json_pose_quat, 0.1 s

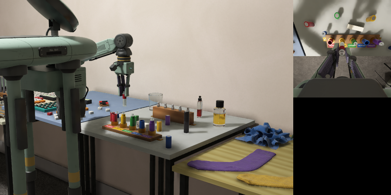R 518 -57 187, 1 -1 -100, -9 -100 0, 17. Base. Camera -848 -1198 512, 79 58 -19, 59 -80 0
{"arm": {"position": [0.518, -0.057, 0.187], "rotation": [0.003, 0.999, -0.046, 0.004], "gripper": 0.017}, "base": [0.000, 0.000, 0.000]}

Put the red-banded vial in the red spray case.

{"arm": {"position": [0.515, -0.012, 0.177], "rotation": [0.000, 0.999, -0.046, 0.001], "gripper": 0.000}}
